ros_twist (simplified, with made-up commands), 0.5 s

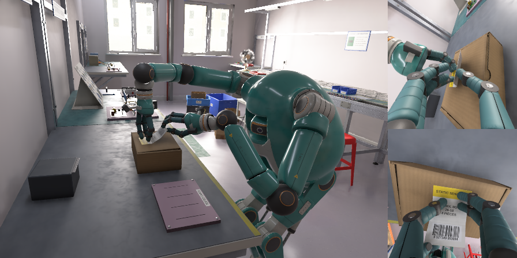R 613 -6 94, -2 0 -100, 24 -97 0, 18, tips 0 -19 145, 12 17 146, -12 17 146. L 535 18 134, 68 -68 -26, -51 -19 -84, 13, tips 0 16 146, 12 -14 147, -12 -14 147. Base. Camera 758 954 440, -31 -90 -31, -95 32 4

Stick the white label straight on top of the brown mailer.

right_twist: {linear: {x: 0.000, y: 0.000, z: 0.000}, angular: {x: 0.00, y: 0.00, z: 0.00}}
right_gripper: {position: 0.005}
right_thumb: {thumb_x: 0.000, thumb_y: 0.021, thumb_z: -0.008}
right_index: {index_x: 0.000, index_y: -0.012, index_z: -0.005}
right_middle: {middle_x: 0.000, middle_y: -0.012, middle_z: -0.005}
left_twist: {linear: {x: -0.002, y: 0.000, z: 0.003}, angular: {x: 0.00, y: 0.00, z: 0.00}}
left_gripper: {position: 0.012}
left_thumb: {thumb_x: 0.000, thumb_y: 0.000, thumb_z: 0.000}
left_index: {index_x: 0.000, index_y: 0.000, index_z: 0.000}
left_middle: {middle_x: 0.000, middle_y: 0.000, middle_z: 0.000}
cmd_vel: {linear: {x: 0.000, y: 0.000}, angular: {z: 0.000}}
